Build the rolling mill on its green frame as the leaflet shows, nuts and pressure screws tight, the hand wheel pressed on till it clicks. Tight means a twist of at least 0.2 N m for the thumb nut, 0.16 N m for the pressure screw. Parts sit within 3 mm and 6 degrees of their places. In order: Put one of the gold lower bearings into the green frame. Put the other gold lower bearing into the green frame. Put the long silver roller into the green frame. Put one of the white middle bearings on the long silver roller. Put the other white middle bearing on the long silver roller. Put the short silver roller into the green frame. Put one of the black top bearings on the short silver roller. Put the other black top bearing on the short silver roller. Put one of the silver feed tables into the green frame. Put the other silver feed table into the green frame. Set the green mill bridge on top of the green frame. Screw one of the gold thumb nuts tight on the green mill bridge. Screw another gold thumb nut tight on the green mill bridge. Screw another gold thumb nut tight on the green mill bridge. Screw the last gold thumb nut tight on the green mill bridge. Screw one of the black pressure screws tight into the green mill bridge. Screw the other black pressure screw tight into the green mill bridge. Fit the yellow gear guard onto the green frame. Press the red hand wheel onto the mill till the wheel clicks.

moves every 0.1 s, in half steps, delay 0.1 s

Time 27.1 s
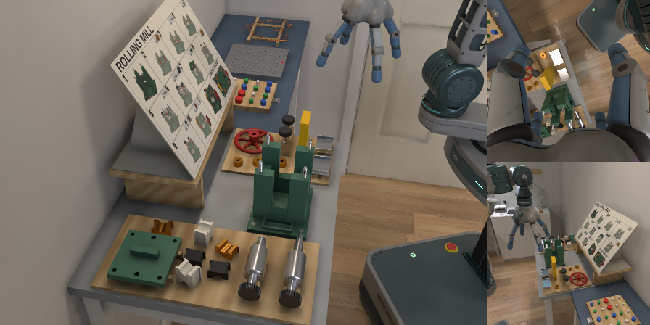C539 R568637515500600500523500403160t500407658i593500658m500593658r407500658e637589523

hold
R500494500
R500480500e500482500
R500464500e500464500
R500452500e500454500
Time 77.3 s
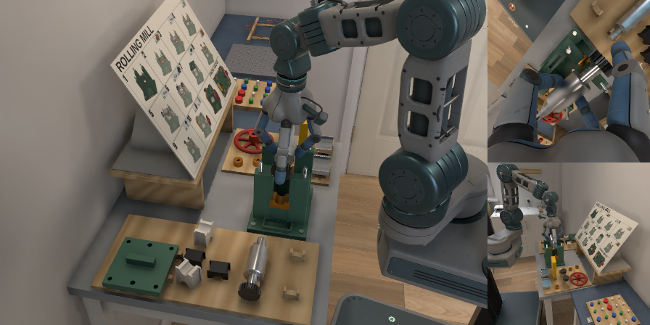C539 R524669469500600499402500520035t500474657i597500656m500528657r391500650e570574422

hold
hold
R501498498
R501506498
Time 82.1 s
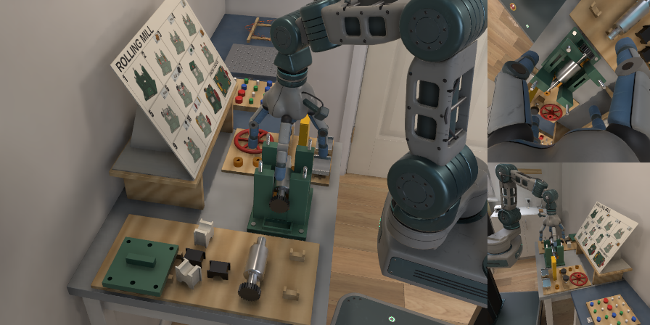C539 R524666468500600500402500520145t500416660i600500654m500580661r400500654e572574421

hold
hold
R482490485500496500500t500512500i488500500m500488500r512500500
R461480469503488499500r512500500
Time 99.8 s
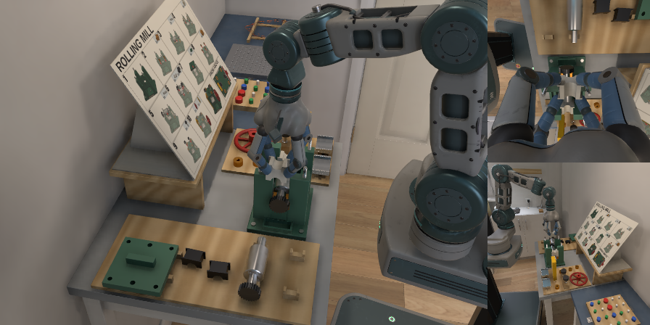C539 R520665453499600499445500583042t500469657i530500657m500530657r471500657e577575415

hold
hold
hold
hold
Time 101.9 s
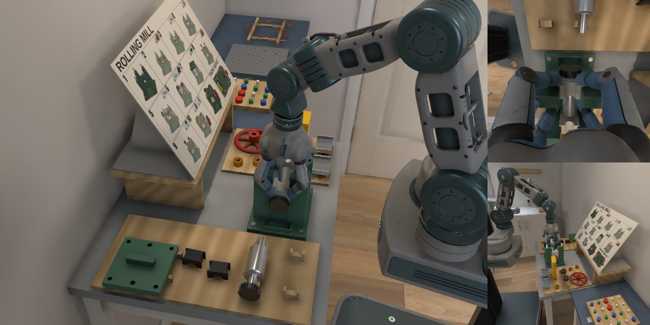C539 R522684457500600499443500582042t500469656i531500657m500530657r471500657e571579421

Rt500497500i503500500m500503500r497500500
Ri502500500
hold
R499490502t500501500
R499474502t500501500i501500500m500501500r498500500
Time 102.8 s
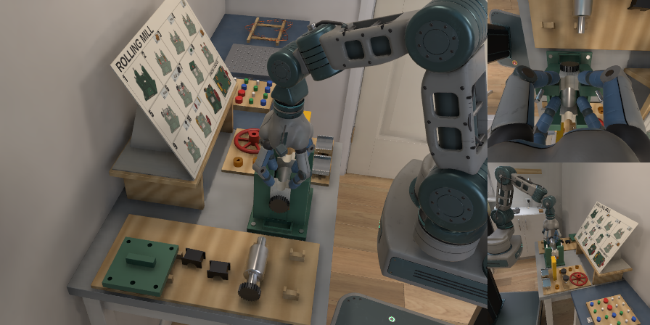C539 R522674457499600500443500582051t500465657i535500657m500535657r465500657e574577418

R500464500t500499500
R500484500t500499501
hold
hold
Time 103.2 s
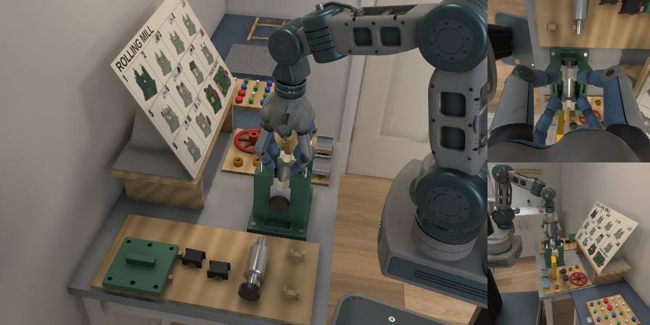C539 R522666457499600500443500582052t500464657i536500657m500536657r464500657e577575416

hold
Ri501500501r499500501
Rt500492503i514500504m500509503r486500504
Rt500474505i537500505m500527505r463500505
Rt500459503i566500493m500543503r434500493
Rt500454497i570500480m500543499r430500480
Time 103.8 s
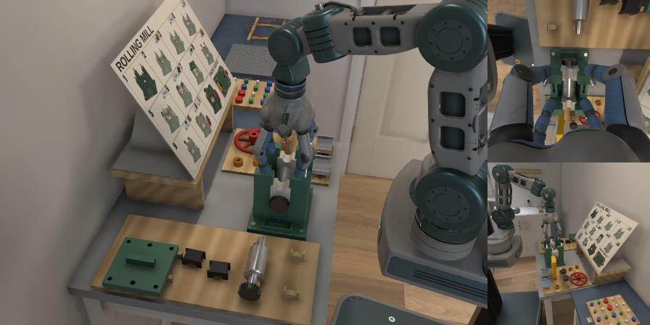C539 R522666457500600499443500582087t500446662i559500663m500552662r441500662e576575416

Rt500468495i552500477m500534495r448500477
Ri524500486r478500487
Ri512500491r491500494
Rr494500495
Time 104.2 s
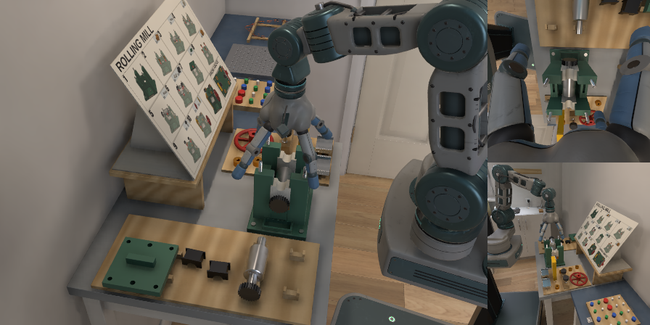C539 R522666457500600499443500582160t500407658i620500642m500591658r381500642e576575416

R499498497t500506500m500495500
R493490486500492500500t500512500m500488500
R484480467500482500500
R474470442500468500500t500510499m500490499
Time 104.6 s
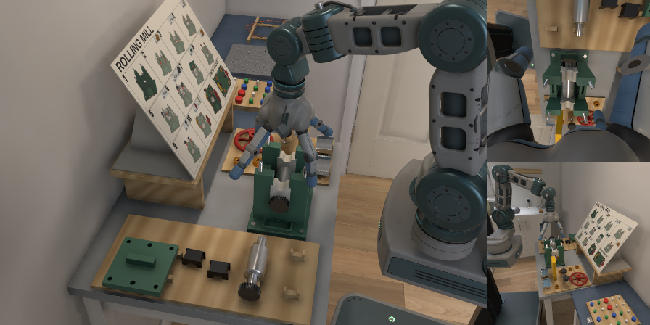C539 R521664455500600499439500580150t500416658i624500638m500585658r376500638e577575416

R464468420500456500500t500510499m500489499
R460480405500450500500t500511500m500489500
R460500399500450500500t500512500m500488500
R464532405500452500500t500512500m500488500
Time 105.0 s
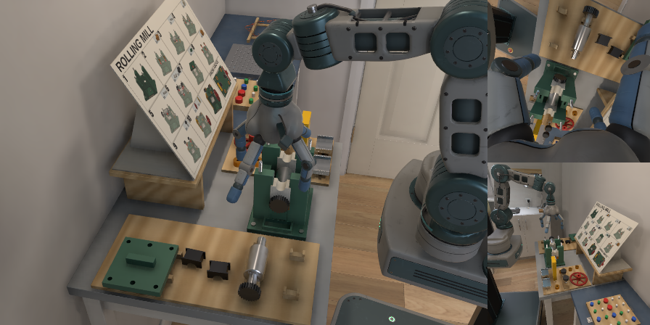C539 R514659437500600500417500556124t500429658i624500638m500572657r376500638e578575411

R469560418500456500500t500511500m500488500
R478586437500462500500t500512500m500488500
R488600453499470502500t500512500m500488500e466524493
R494604469499480502500t500512500m500488500e462530496
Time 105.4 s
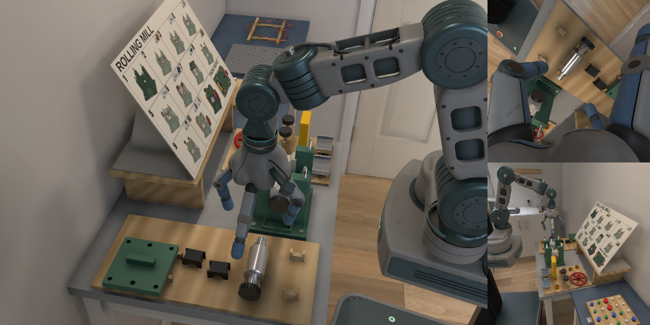C539 R508673421501600501404501529095t500444658i624500638m500558658r376500638e573577409

R499598482499486502500t500512500m500488500
R499578493t500512500m500488500
R501556498499498502500t500506500m500488500
R502528501t500506500m500495500
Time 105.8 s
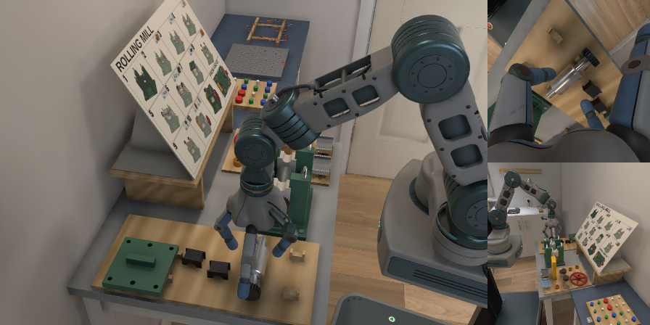C539 R507692418501600500402500520065t500459658i624500638m500543658r376500638e565583408

Rm500495500
Rt500505499i499500500m500495499r501500501
Rt500501500i500500499m500499500r500500499
Ri500500499m500499500r500500499
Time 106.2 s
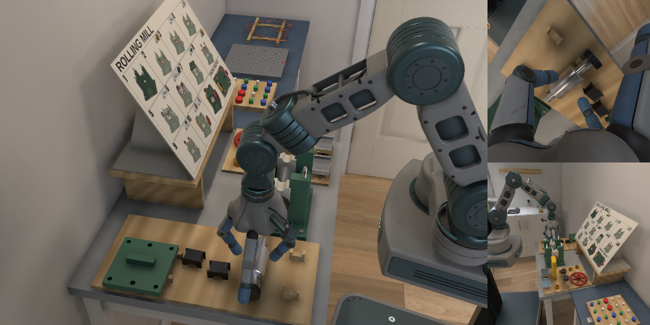C539 R507694418500600500402500520053t500464657i623500639m500537657r376500638e563584409

R500508500r499500499
R500524500i501500500
R500536500
R502536501i500500501
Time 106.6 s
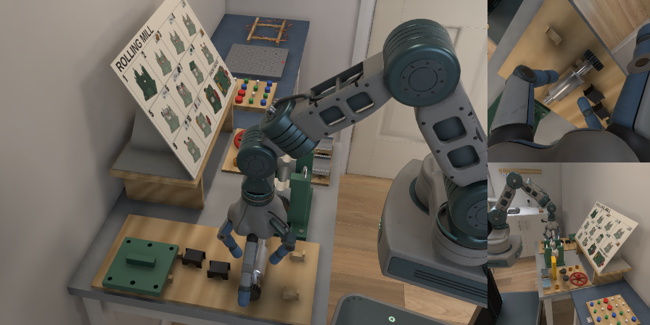C539 R507697417500600500402500520054t500464658i624500638m500537657r375500637e562585409

R502532501
R499528502
R500520500
R500508500
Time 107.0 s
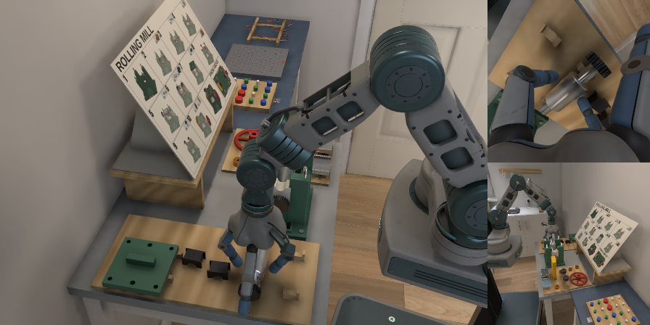C539 R507704418500600500402500520054t500464658i624500638m500536657r375500638e558587409

hold
hold
Rt500506500m500495500
hold
Rt500506500m500495500
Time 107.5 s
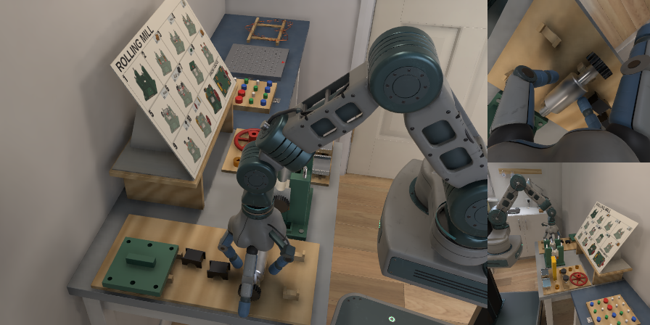C539 R507704418500600500402500520051t500465658i624500638m500536657r375500638e557588410

Rt500506500m500495500
Rt500506500m500495500
Rt500501500m500495500
Rt500506497m500493497r501500501
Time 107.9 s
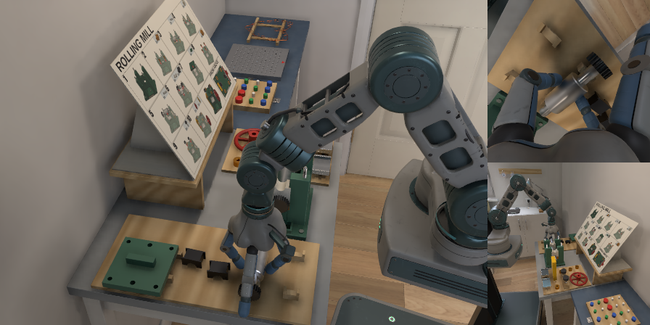C539 R508704418500600500402500520039t500472658i624500638m500530657r375500638e557588410

Rt500516492i497500502m500478489r506500505
Rt500525487i494500505m500465480r507500506
Rt500527486i493500506m500462477r507500506
Rt500526486i493500505r507500505
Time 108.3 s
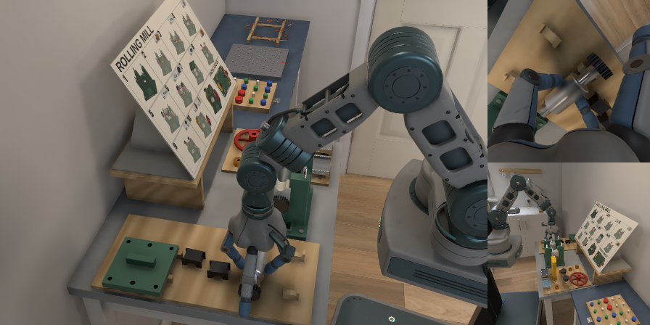C539 R508705418500600500402500520035t500474657i620500642m500528657r381500642e557588410

Ri493500505r507500505
Ri493500505r507500505
Ri493500505r507500505
Ri493500505r507500505
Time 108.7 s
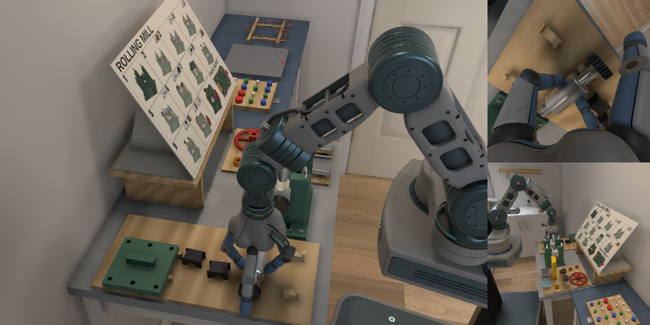C539 R508705418500600500402500520035t500474657i611500648m500528657r389500648e557588410

Ri493500504r507500504
Ri493500504r507500504
R499496502
R499484502i495500503r505500502
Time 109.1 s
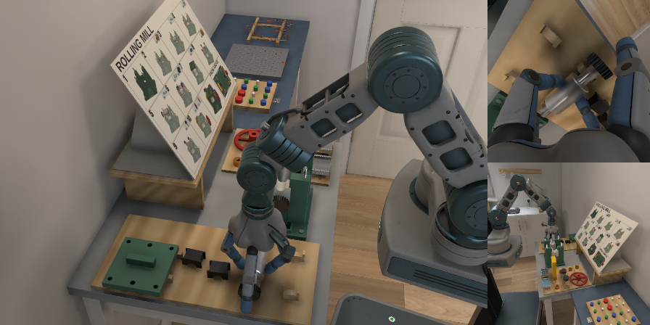C539 R508705418500600500402500520035t500474657i603500653m500528657r397500653e557588410

R499470502
R500460500r503500501
R500452500
R500466500
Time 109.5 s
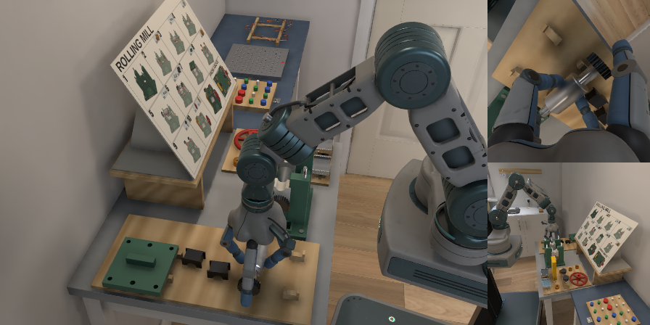C539 R507700418500600500402500520035t500474657i599500656m500528657r401500655e559586409

hold
hold
R500494500
hold
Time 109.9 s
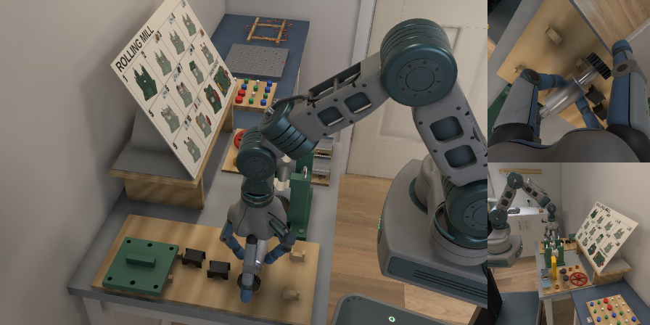C539 R507697418500600500402500520035t500474657i599500656m500528657r402500655e561584409

hold
R506472505
R514448513
R522418523
R527400532
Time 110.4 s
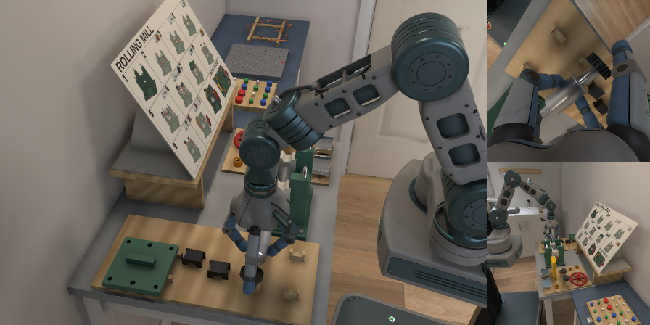C539 R509690419500600500402500520035t500474657i599500656m500528657r402500655e565582409

R530392546
R534394561
R531406578
R529422592
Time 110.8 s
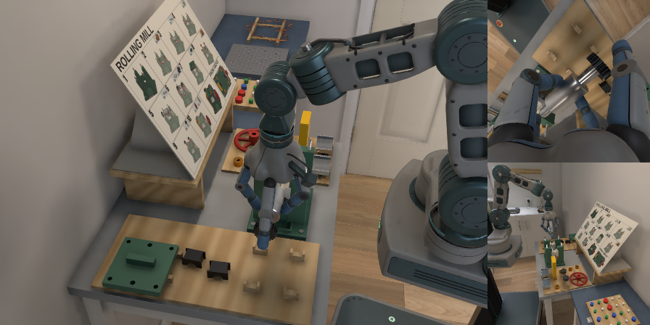C539 R516669430499600500402499520035t500474657i599500656m500528657r402500655e578576409

R526448608t500525487i501500499m500462476r501500501
R524472616e484506530
R522502615498500499500
R520526606i498500501
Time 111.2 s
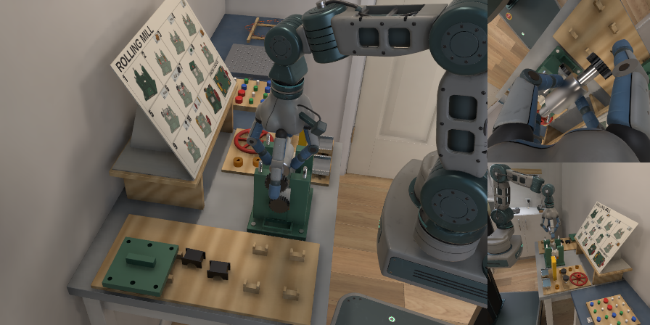C539 R521661452500600499402500520035t500474657i600500655m500528657r402500656e579575413

R514536581
R509532552
R507516523
hold
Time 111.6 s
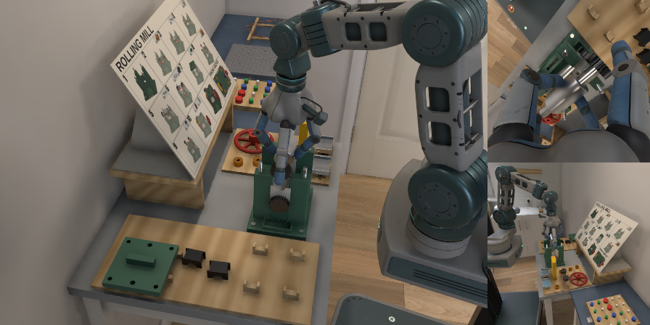C539 R524669467500600498402500520035t500474657i598500656m500528657r403500656e573577421

hold
R501494498
hold
R502498501
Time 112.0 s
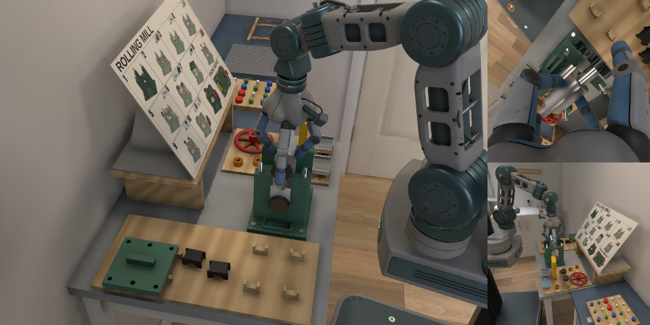C539 R524669467500600499402500520035t500474657i598500656m500528657r403500656e573577422

R501504498
R501510498
R501514498
R500522500
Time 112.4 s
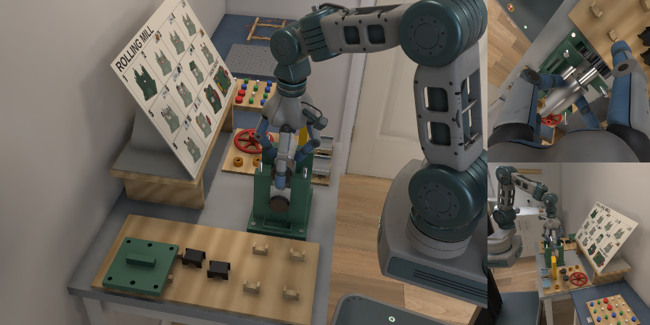C539 R524672467500600499402500520035t500474657i598500656m500528657r403500656e572577422

R500532500
R500538500
R502534501
R502522501499500502500
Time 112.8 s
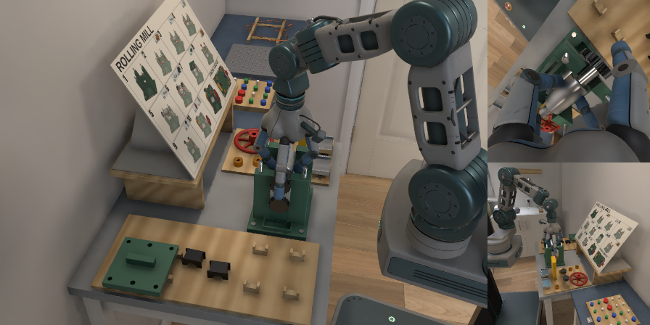C539 R524680467500600499402500520035t500474657i598500656m500528657r403500656e570578424

hold
R500496500
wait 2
R500500500t500519491m500470483
Rt500506498m500489496
Rt500499500m500501500
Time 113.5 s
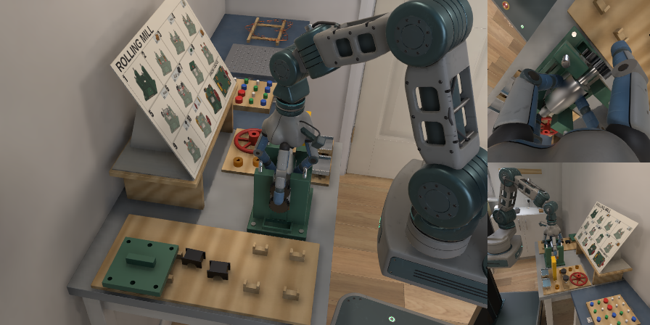C539 R524683467499600499402500520035t500474657i598500656m500528657r403500656e569579426

Rt500497500m500503500
Rt500496500m500505500
Rt500490500i513500493m500509500r487500493
Ri515500491m500506500r482500489
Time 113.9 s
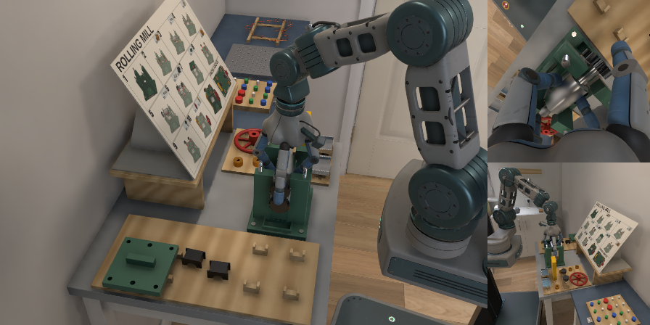C539 R524682467499600499402499520042t500471657i598500656m500531657r403500656e569579426

Rt500495500i515500491r482500488
R500498500i513500491r487500490
R500484500i512500491r490500492
R500466500
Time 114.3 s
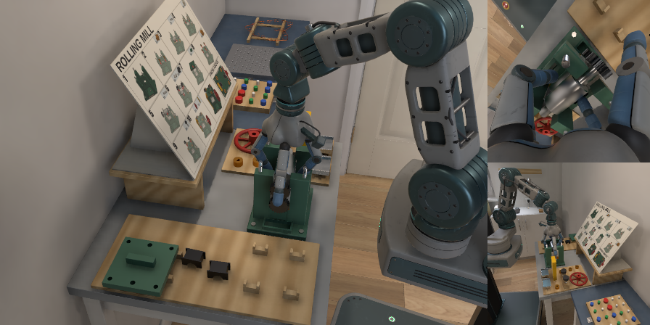C539 R524682467499600499402500520056t500462657i615500646m500537657r383500644e569579426

R502446501i505500495r495500496
R502434501
R500438500i502500498
R500454500
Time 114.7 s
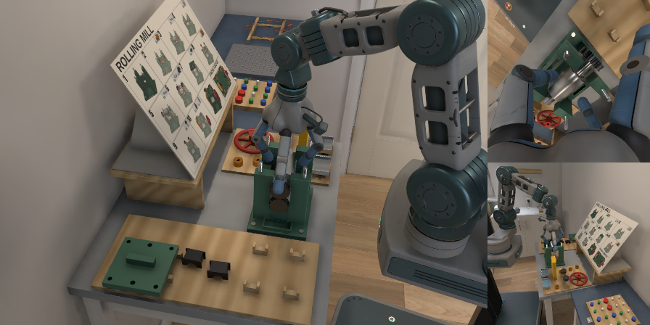C539 R524672467499600499402499520056t500463657i623500639m500537657r376500638e572577422

R500476500
hold
hold
hold
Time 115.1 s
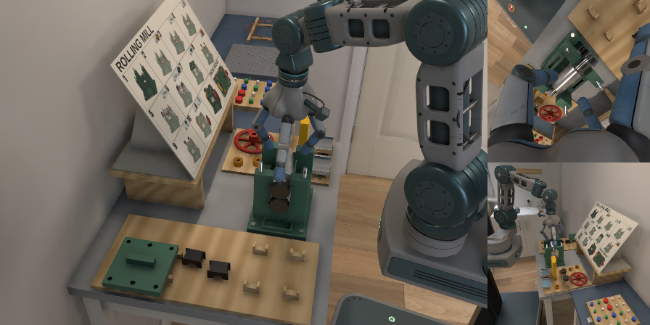C539 R524666467499600499402499520056t500463657i624500638m500537657r376500638e573576421

Rt500497501i499500501m500503501r502500501
Rt500484504i492500507m500516504r509500507
Rt500465505i481500514m500536505r519500514
Rt500454500i474500516m500546500r525500516
Rt500465497i477500513m500541496r522500513
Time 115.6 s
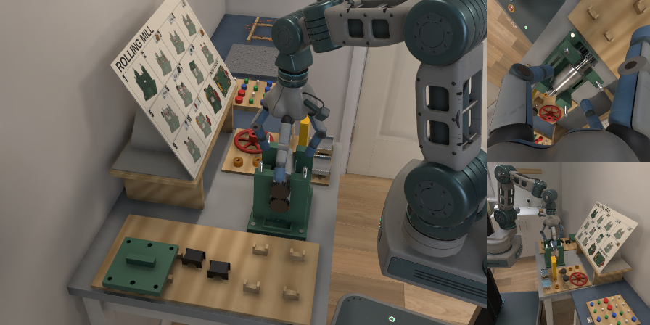C539 R524666467499600499402500520089t500445662i616500645m500553662r384500645e573576421

Rt500479495r514500507
Rt500491497
hold
hold
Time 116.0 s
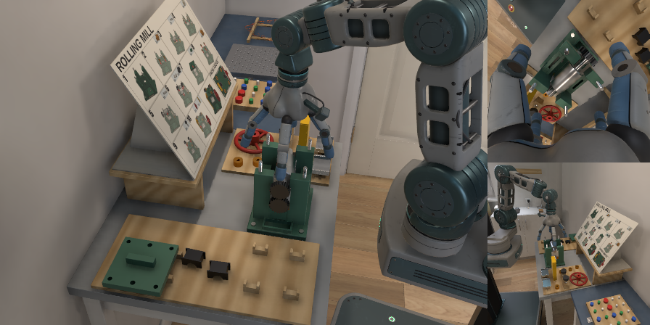C539 R524666467499600499402500520160t500408658i595500657m500592658r405500657e573576421

R482494485500496500500t500512500i488500500m500489499r513500500
R464488468502490501500i488500500
R440486444504480502500t500511499i490500499m500490499r511500499
R423490428505468502500t500511499i490500499m500489499r511500499
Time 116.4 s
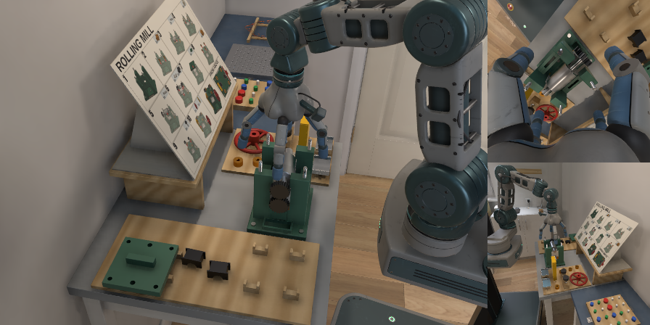C539 R521665464499600499401499517149t500417658i585500658m500585658r415500658e573576420

R417508416506460501500t500512500i489500500m500488500r512500500e474518484
R420528411506456501500t500513500i488500500m500488500r513500500
R429548409507454503500t500513500i488500500m500487500r513500500
R438562413507454503500t500512500i489500500m500488500r513500500
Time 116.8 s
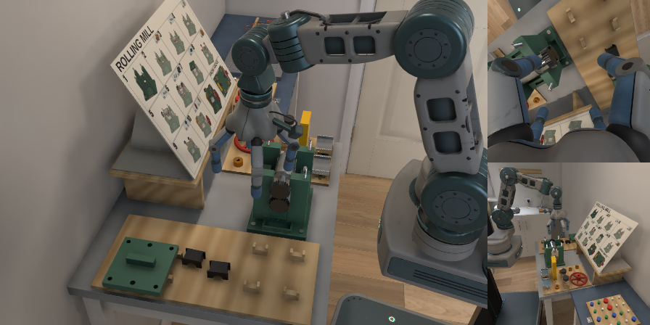C539 R504666447499600503401499490122t500431657i573500658m500572657r429500657e567579416

R449572413508456501500t500512500i488500500m500488500r513500500
R458578413508460501500t500512500i488500500m500488500r513500500
R468582415506466501500t500512500i488500500m500488500r512500500
R476580423505474502500t500512500i488500500m500488500r512500500
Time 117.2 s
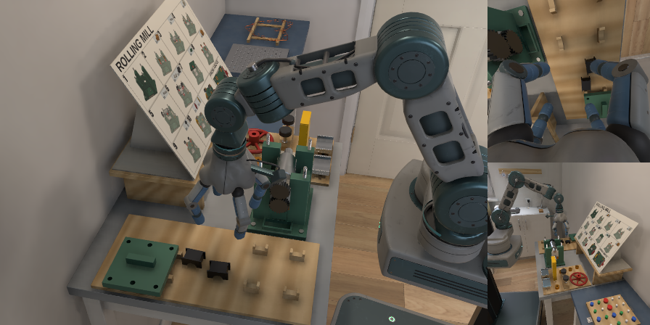C539 R492681429497600508409500459092t500447657i559500658m500558657r444500657e558584411

R486570450504484502500t500512500i488500500m500488500r512500500e474534475
R494556475t500505500i488500500m500488500r512500500
R500532496499498502500t500505500i489500500m500494500r505500500
Ri494500500m500495500r504500500
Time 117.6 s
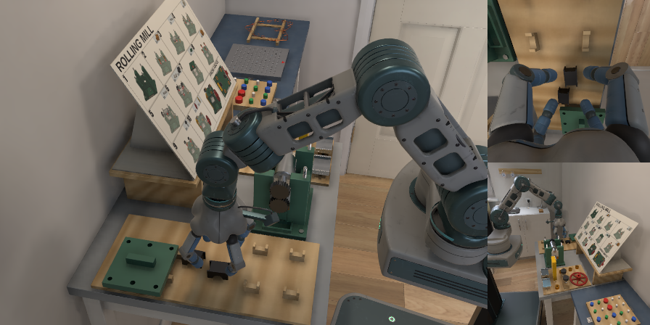C539 R489695417496599511415502447064t500461657i545500658m500543658r459500657e551591405

Ri496500499m500496499r503500499
Rt500509497i486500495m500484495r516500495
Rt500503499i494500499m500495499r504500499
R499510502t500498501i502500501m500502501r497500501
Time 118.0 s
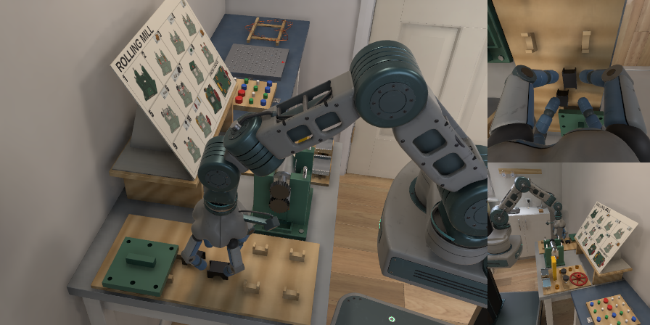C539 R489697417495599510415501447051t500465657i535500656m500535656r466500656e551591406

R500526500r493500503
R500538500501500503500
R500540500
R502532501502496501500
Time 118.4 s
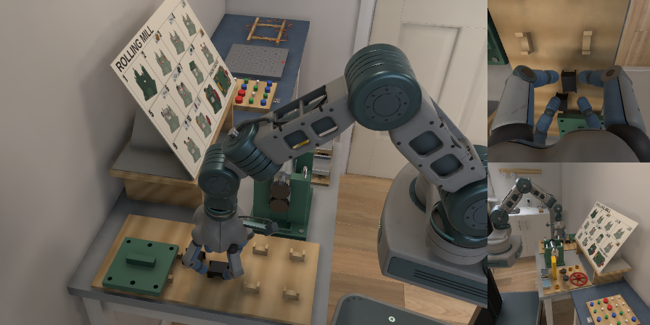C539 R489702417494599510415501447054t500464658i536500657m500536657r464500657e549593406

R502522501501488498500
R500510500501486498500
R499504502
hold
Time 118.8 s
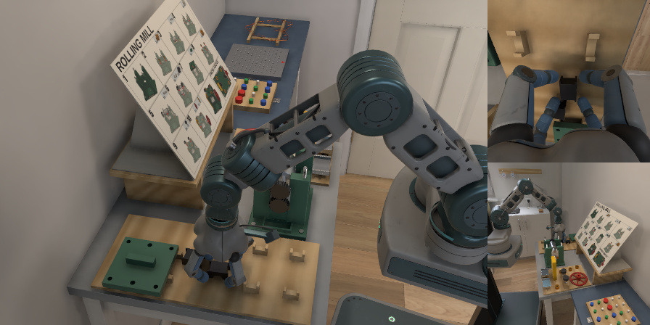C539 R489707417494599511418502442054t500464658i537500657m500537657r463500658e547595406

hold
Rt500506500i495500500m500496500r505500500
hold
Rt500506500i495500500m500496500r506500500
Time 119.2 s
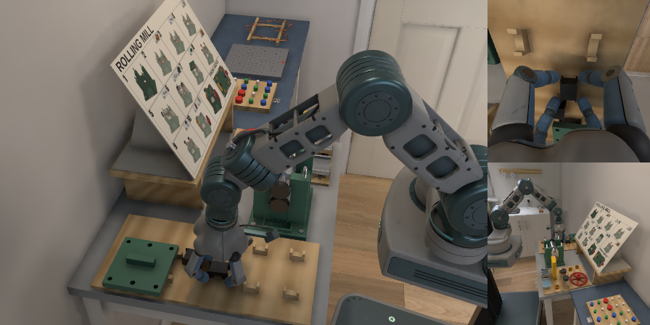C539 R489707418494599511419502441052t500465658i536500657m500536657r464500658e547595406

Rt500501500i495500500m500496500r506500500
Ri501500500m500496501r506500500
Rt500504498i496500498m500497499r504500498
Rt500508497i491500497m500493497r508500496
Rt500510496i486500495m500488495r512500494
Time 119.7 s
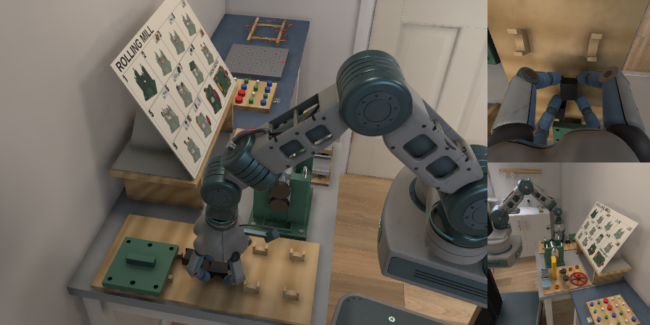C539 R489707418494599511419502441044t500469657i533500657m500533658r469500658e547595406

Rt500508497
Rr511500496
hold
Rt500507498
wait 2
R500484500
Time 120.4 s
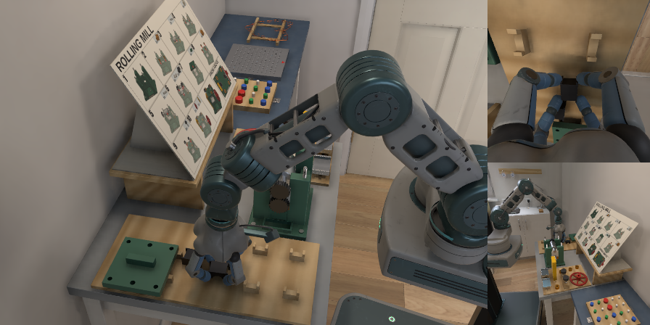C539 R489707418494599511419502441042t500471657i532500657m500532657r471500657e547595406

R500470500
R500462500
R500466500
R500478500
